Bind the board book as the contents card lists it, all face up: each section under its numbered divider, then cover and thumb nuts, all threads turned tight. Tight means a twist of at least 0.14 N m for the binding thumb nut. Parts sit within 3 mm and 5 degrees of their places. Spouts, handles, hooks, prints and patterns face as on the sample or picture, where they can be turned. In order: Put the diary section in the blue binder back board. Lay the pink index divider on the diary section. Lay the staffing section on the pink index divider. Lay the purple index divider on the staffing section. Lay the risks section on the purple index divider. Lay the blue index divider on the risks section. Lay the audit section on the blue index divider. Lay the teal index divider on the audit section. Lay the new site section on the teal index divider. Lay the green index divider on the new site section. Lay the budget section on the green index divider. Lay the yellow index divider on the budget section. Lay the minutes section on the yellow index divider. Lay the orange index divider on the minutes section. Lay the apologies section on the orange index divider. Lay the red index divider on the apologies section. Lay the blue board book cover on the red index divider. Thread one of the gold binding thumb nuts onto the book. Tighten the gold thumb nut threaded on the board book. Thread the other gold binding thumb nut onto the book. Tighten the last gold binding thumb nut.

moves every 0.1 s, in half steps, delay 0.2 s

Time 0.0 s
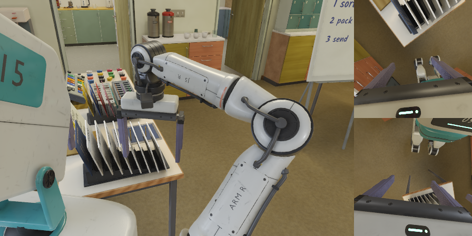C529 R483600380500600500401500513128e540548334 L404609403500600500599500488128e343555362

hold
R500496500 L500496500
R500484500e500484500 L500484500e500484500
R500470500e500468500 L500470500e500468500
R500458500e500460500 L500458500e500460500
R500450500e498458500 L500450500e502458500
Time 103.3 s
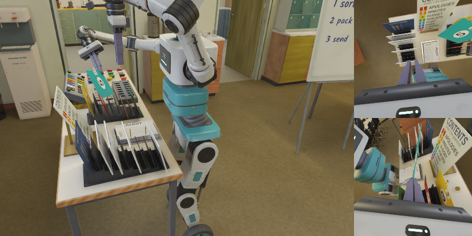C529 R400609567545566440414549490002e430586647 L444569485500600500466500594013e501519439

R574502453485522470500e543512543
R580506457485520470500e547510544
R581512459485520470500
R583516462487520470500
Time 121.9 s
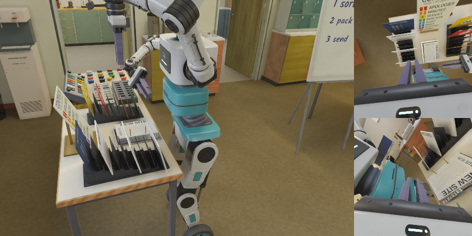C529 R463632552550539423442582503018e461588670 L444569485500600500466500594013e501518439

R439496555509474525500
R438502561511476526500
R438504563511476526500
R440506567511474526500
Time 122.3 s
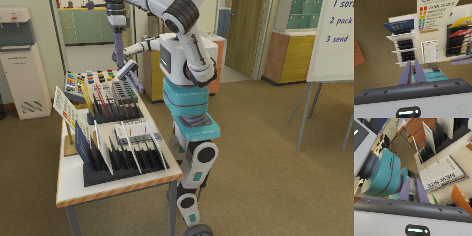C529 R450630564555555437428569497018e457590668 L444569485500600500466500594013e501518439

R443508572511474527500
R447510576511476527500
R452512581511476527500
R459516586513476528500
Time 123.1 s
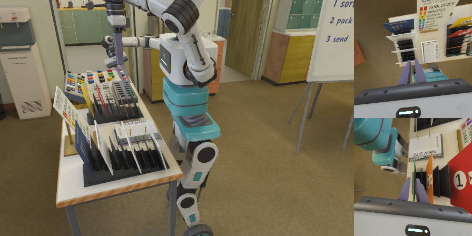C529 R427634599543584467410536476018e455587668 L444569485500600500466500594013e501518439

R490534549506488515500
R500542530503494508500
R508552515
R511548505
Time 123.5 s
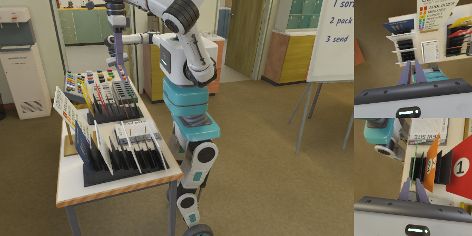C529 R423641612534591476409525467018e462580671 L444569485500600500466500594013e501518439

R510536503
R506520503
hold
hold
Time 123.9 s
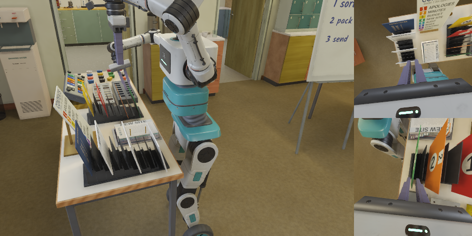C529 R425650614533591476409524467018e464578672 L444569485500600500466500594013e501518439

hold
R500500498500500500482
hold
hold
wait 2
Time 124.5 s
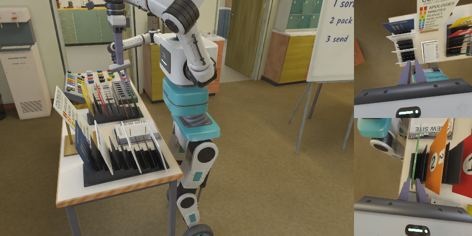C529 R426650614533591476409524467018e464578672 L444569485500600500466500594013e501518439

R498500500
R496492500
R494478499
R492464497
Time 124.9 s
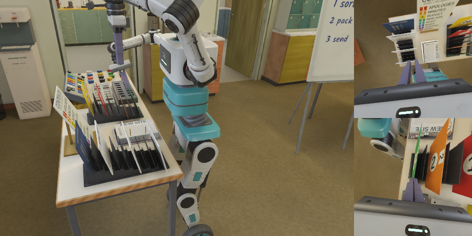C529 R426650614533591476409525467002e464578672 L444569485500600500466500594013e501518439

R491454495
R493458493499504494500
R497472492500508486500
R501486488498512480500
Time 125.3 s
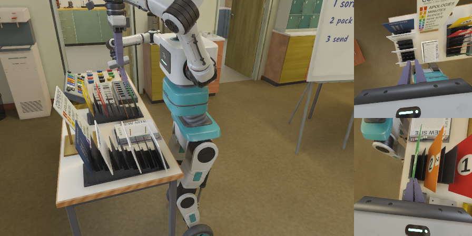C529 R424644613533591476409524467002e463579672 L444569485500600500466500594013e501518439

R506492483497516473500
R511494475496520469500e477522487
R516496468496522469500
R523494458493522471500
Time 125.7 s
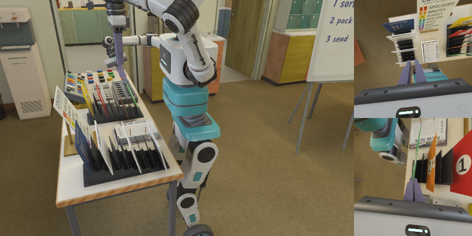C529 R424639611542587473410535473002e458585669 L444569485500600500466500594013e501518439

R533494448491524473500
R540494436491526475500
R545494429491526475500
R545494425489526474500
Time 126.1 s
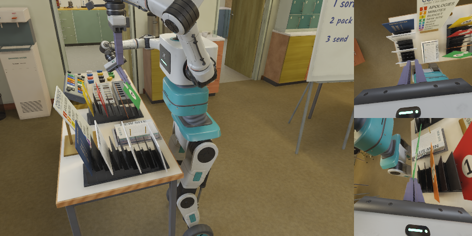C529 R428637603555574461417554486002e456587668 L444569485500600500466500594013e501518439

R544494423489528476500
R541498424489528476500
R539500428489528476500
R534504432489528476500
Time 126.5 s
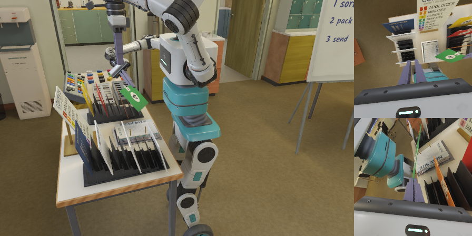C529 R438636586559559444428569497002e459587669 L444569485500600500466500594013e501518439

R532508433489528476500
R530510437489528476500
R529514443489528476500
R528518449488528478500
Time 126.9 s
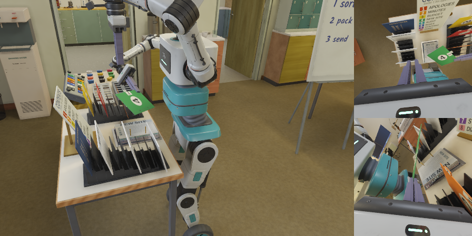C529 R448637569553541426444583505002e461587670 L444569485500600500466500594013e501518439

R528520455488528478500
R528520465490528479500
R529520473490528479500
R528522481490530479500
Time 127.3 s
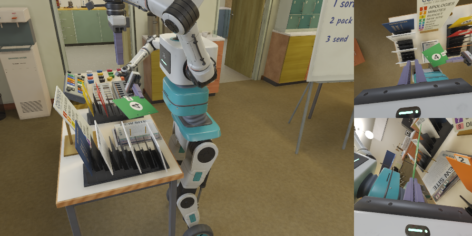C529 R454640557542525413462592508002e463588671 L444569485500600500466500594013e501518439

R526526489490530479500
R519534494490528479500
R511542495490528479500
R504546497492526481500
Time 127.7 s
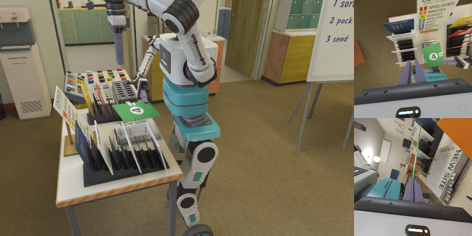C529 R460645552526514404478597508002e466590672 L444569485500600500466500594013e501518439

R500550498494522483500
R498544500495516489500
R498532500497508494500
R498520500
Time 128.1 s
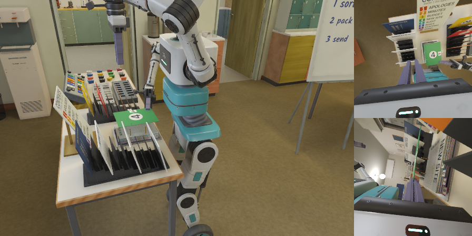C529 R462656551505504400496600503002e470600671 L444569485500600500466500594013e501518439

R500508500500500500500
hold
hold
hold
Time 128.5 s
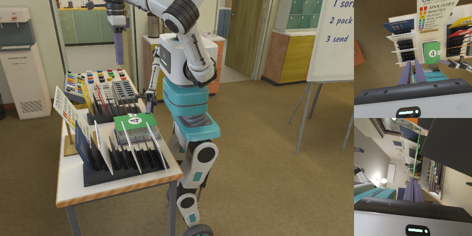C529 R461661551501502400499600502002e472605669 L444569485500600500466500594013e501518439

R500500500
R502502500
R502504500500502500500
R500506500
R500506500
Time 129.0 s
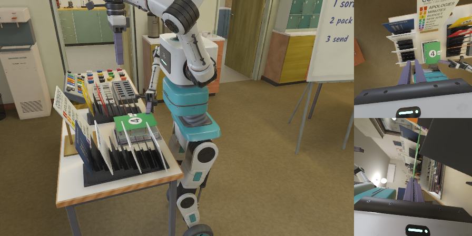C529 R462661552501502400499600502002e472605669 L444569485500600500466500594013e501518439

R500506500
R500510500
R500510500
R500510500506500503500
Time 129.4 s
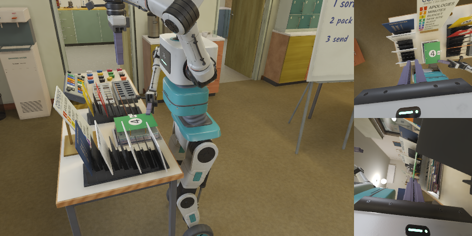C529 R462662552500502400499600502002e473606669 L444569485500600500466500594013e501518439

R500512500510500503500
R500514500512500503500
R500514500513500506500
R500512500511500505500
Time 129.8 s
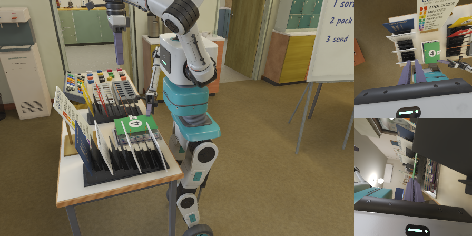C529 R462665551500507400498600507002e473606669 L444569485500600500466500594013e501518439

R500508500508500503500
R500504500
hold
hold
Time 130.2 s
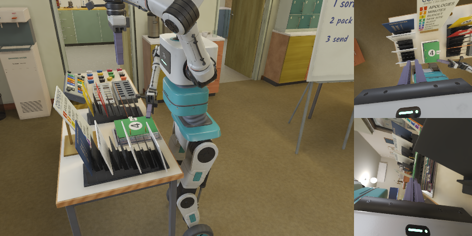C529 R462667551500514401495599514002e472604670 L444569485500600500466500594013e501518439

R500500500500500500517
hold
hold
hold
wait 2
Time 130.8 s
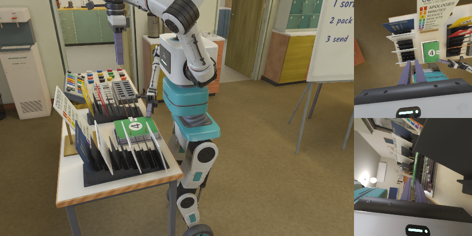C529 R462667551500514401494599514012e472604670 L444569485500600500466500594013e501518439

R499500508
R498500520
R494500532
R493500541
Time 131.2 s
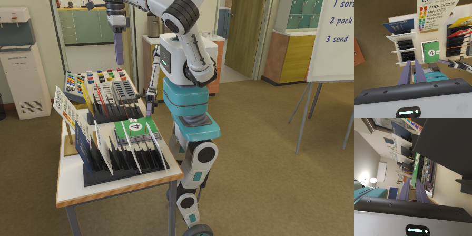C529 R461667553500514401494599514019e472603670 L444569485500600500466500594013e501518439

R495498542500498500500
R498494532502496502500
R502486514503492508500
R511474493504484515500
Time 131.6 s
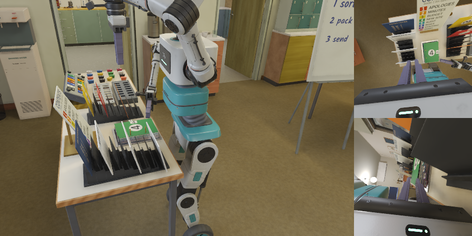C529 R460667560501514401494599514019e471598672 L444569485500600500466500594013e501518439

R515466476506478517500
R517464462510476521500
R517464456509474523500
R514468453509472523500
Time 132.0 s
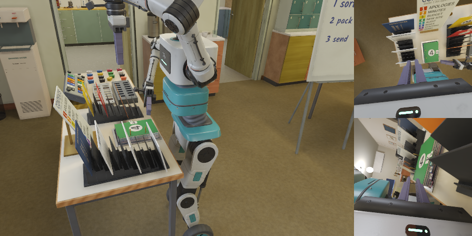C529 R463661559512520403481597517019e469592672 L444569485500600500466500594013e501518439

R508472451509472523500
R502476450509472523500
R498482449510472521500e457534475
R496486449510474521500
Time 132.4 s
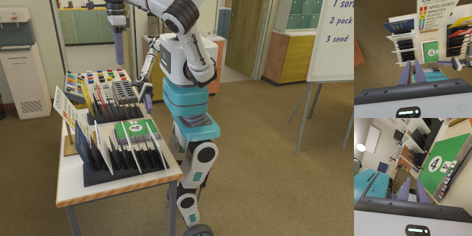C529 R465655549526529408462591518019e466593671 L444569485500600500466500594013e501518439

R494486449509474523500
R494486449509474525500
R496486449509474523500
R498486451511474524500
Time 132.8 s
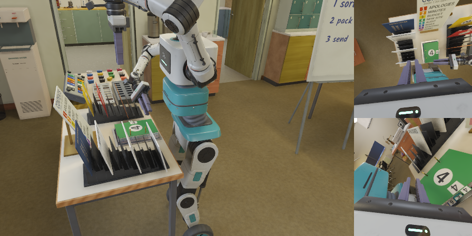C529 R464650536539542418441580513019e455601664 L444569485500600500466500594013e501519439

R498486451511474526500
R500484450511474526500
R502484450509474523500
R504482450509474523500
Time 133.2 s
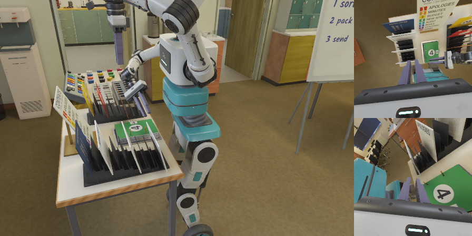C529 R464647525545557431425566505019e440608649 L444569485500600499466500594013e501519439

R504482450509474523500
R504482450509476525500
R504482450509476525500
R504482452511474524500
